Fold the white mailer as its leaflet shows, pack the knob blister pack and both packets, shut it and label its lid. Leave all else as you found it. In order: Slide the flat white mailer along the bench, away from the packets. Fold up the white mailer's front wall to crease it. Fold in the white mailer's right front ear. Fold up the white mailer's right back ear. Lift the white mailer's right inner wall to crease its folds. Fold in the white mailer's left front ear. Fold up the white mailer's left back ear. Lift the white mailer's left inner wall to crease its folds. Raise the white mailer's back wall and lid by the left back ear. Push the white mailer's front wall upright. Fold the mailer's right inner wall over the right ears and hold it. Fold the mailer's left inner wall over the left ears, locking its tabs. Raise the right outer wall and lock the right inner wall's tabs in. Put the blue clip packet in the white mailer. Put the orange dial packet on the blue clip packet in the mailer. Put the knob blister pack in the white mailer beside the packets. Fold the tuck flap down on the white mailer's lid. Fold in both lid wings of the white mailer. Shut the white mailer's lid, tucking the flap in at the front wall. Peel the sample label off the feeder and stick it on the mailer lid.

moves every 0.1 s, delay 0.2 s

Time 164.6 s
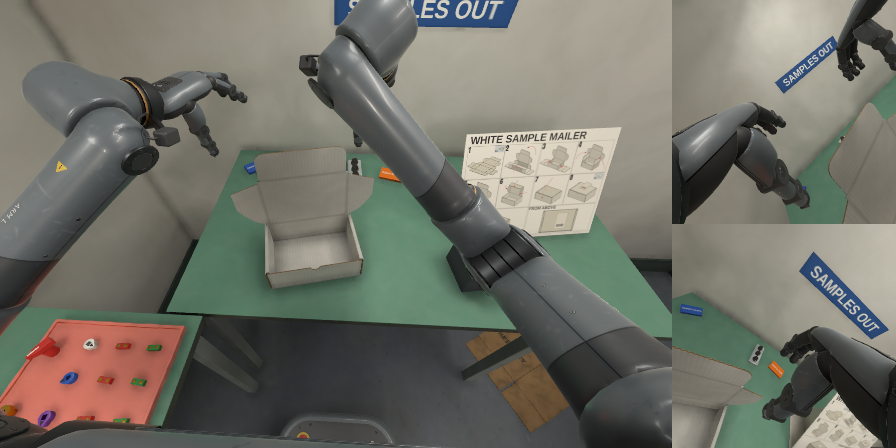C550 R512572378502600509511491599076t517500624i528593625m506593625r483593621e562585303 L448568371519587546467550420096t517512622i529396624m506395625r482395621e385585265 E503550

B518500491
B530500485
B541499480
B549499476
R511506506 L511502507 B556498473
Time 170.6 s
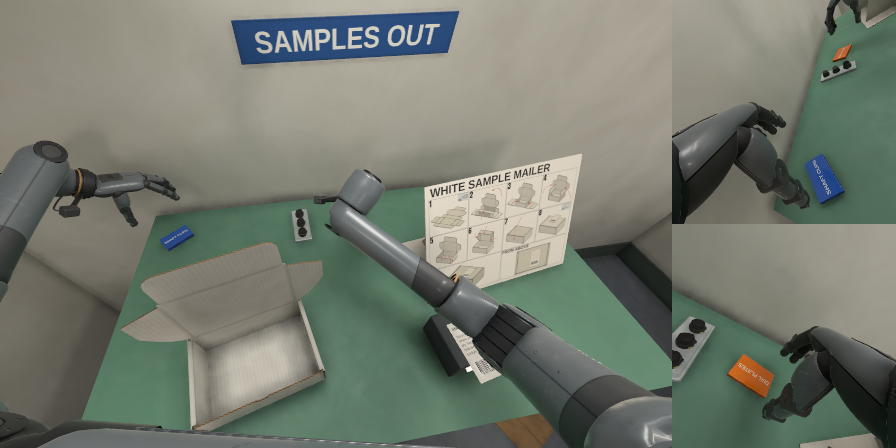C550 R513637382502600509511491599076t517500624i528593625m506593625r483593621e568608286 L376633375509599509431512428096t517512622i529396624m506395625r482395621e388582277 E503550

hold
hold
L500500499
hold
R499500501
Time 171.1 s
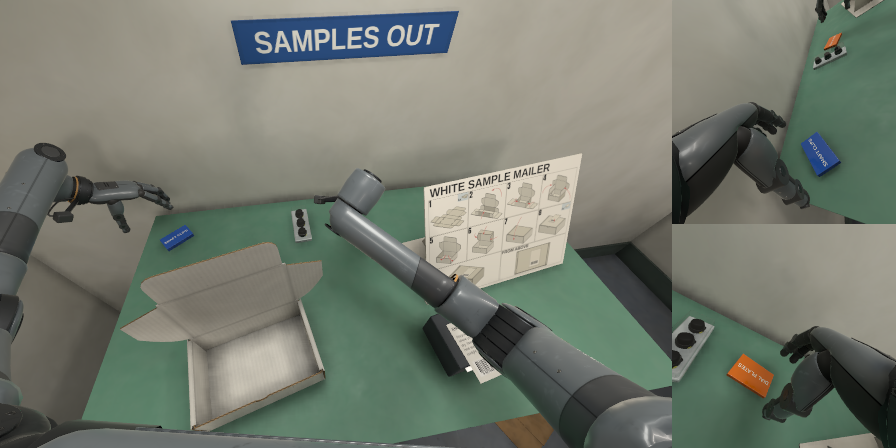C550 R513637382501600509511491599076t517500624i528593625m506593625r483593621e568608286 L371637375506600507430509429096t517512622i529396624m506395625r482395621e389582280 E503550

R499499501
hold
hold
hold
hold
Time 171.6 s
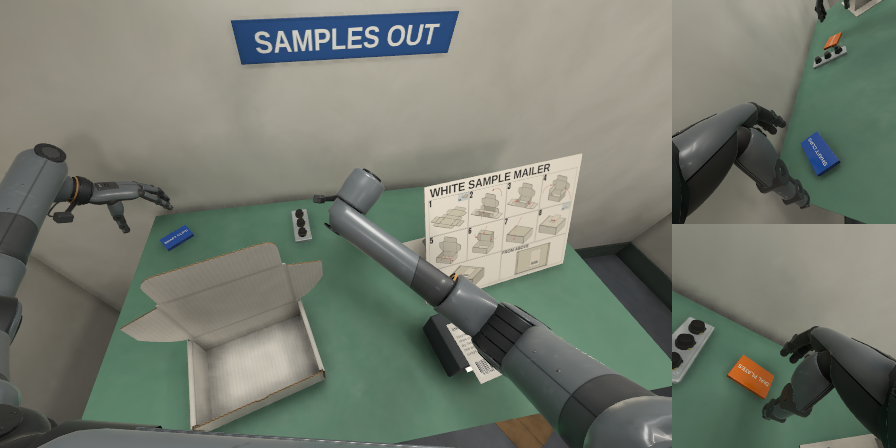C550 R512636382501600509511491599076t517500624i528593625m506593625r483593621e568608286 L371637375506600507430509429096t517512622i529396624m506395625r482395621e389582279 E503550

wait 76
R492517510496500501500 L516517498497499503500
R484535520492499501500e481485520 L530533496494497505500
R483540519493499501500e483483521 L529540497494497505500
R490536514496500501500e485489513 L519536498496499503500
R495533506498500501500 L510532498498500502500
R498528501 L504527498
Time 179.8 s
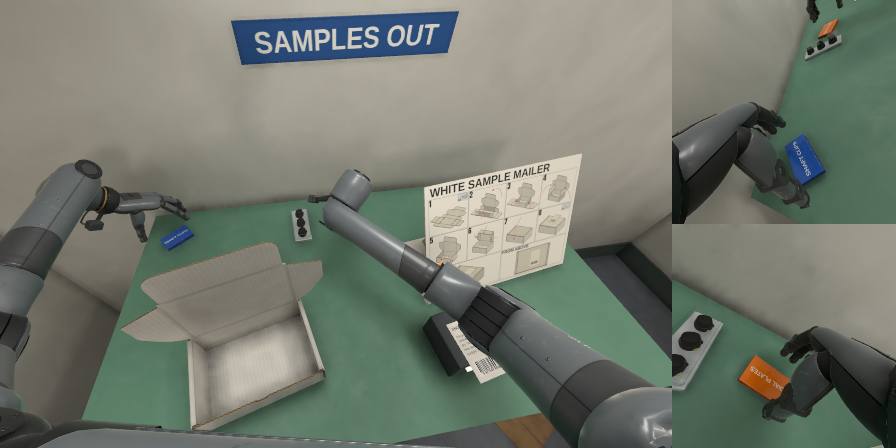C550 R507650388501600500510500600076t517500624i528593625m506593625r483593621e560602293 L381650373500600499432500427096t517512622i529396624m506395625r482395621e391588276 E503550

R500517499 L502517500
L500506500
hold
L500504500499500500500
hold
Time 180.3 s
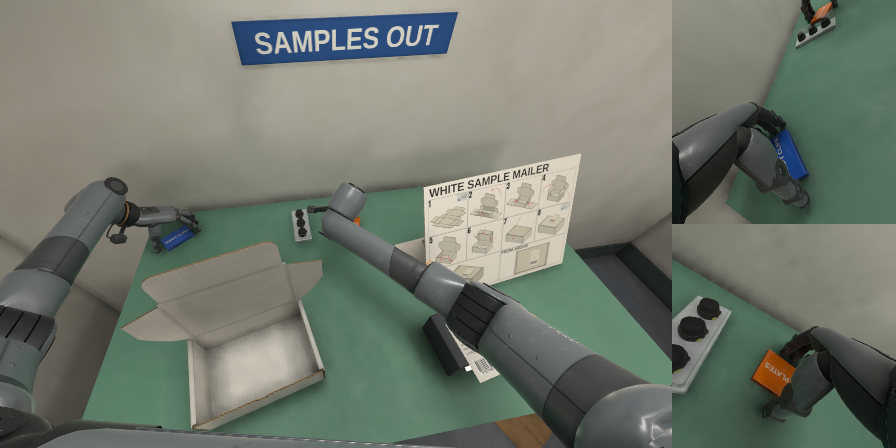C550 R506659390500600500510500600076t517500624i528593625m506593624r483593621e557603294 L382659374499600500432499427096t517512622i529396624m506395624r482395621e394591278 E503550

hold
Rt500502500i500498500m500497500r500498500 Lt500492502i499506501m500503501r500502500
Rt500504500i500496500m500495500r500496500 Lt500490502i499508501m500506501r500504500
R500504500t500504500i500496500 Lt500491501m500506500
Rt500504500i500496500m500495501r500496500 L499503500t500495500i500504500r500504500
Rt500504500i500495500m500494501r500496500 Lt500497500i500504500m500506501r500504500
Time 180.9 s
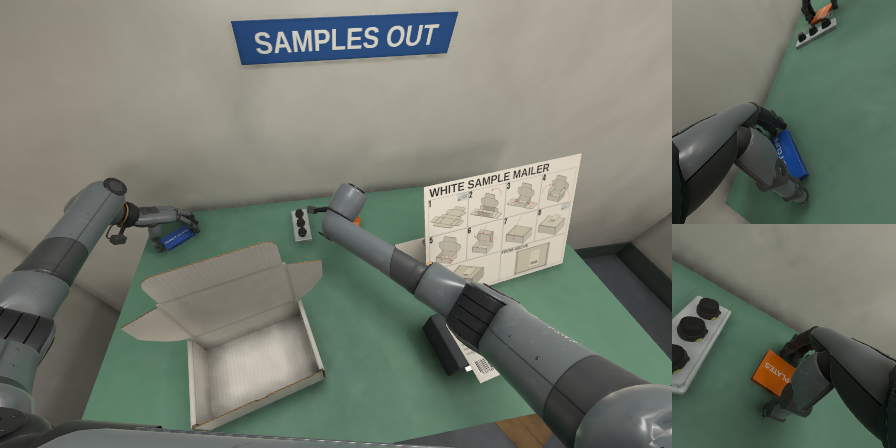C550 R506659390500600500510500600072t517503624i528591625m506592624r484590621e557603293 L383659374500600500432500427088t517504624i528403625m506396624r482398621e394591278 E503550

Rt500504500r500496500 Lt500496500i500504500m500507501r500504500
Rt500504500i500495500m500495500r500496500 Lt500495500i500501500r500504500
Rt500504500i500495500r500495500 Lt499500500i500499500r500504500
Rt500504500i500495500r500495500 Lt500501500r500504500
Rt500504500i500495500m500495500r500495500 Lr500504500
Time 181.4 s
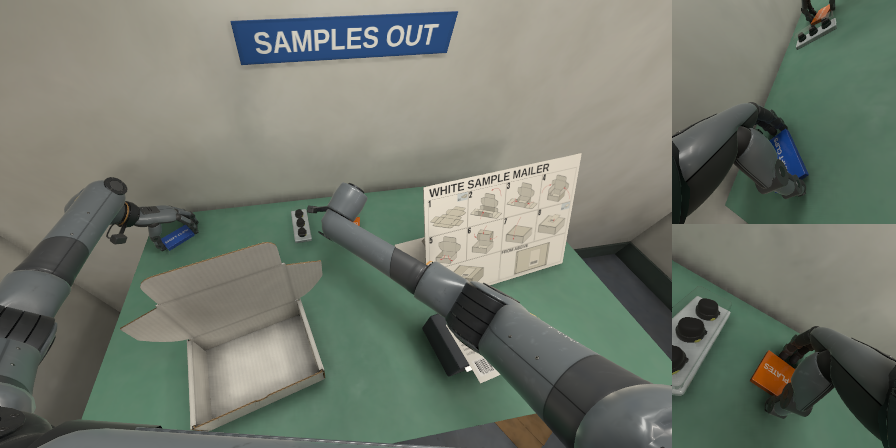C550 R506658390500600500510500600063t517509624i527584625m506591624r484584621e557603293 L383659374500600500432500427081t517499624i528405625m506398624r483404621e394591278 E503550

Rt500504500m500495500r500495500 Lr500504500
Rt500499500m500495500r500498500 Lt500498500m500502501r500501500
Rm500495500r500500499 Lt500493501i500503501m500503501
Rm500495500 Lt500488501i500506501m500505501r500501500
Rm500495500r500501500 Lt500486501i499508501m500507501
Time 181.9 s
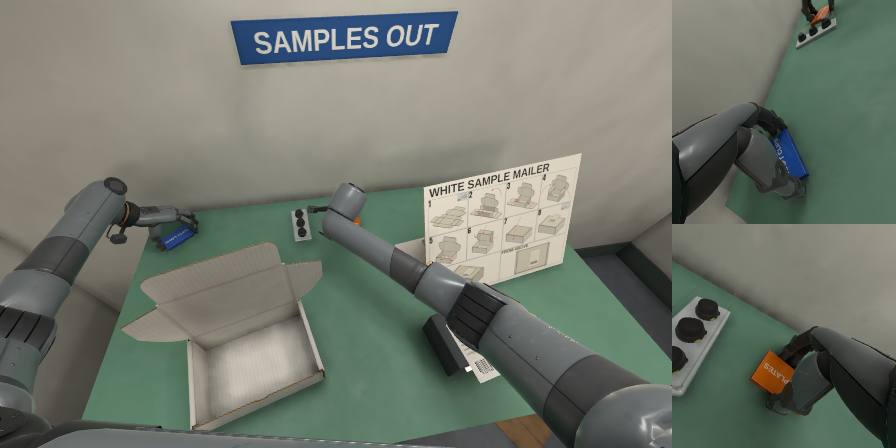C550 R506658390500600500510500600057t517511624i527583625m506587624r485580621e557603293 L383659374500600500432500427083t517501623i528405625m506398624r483407621e394591278 E503550

Ri500500499m500495500
Rm500495500
Lr500503500
Ri500500501
hold
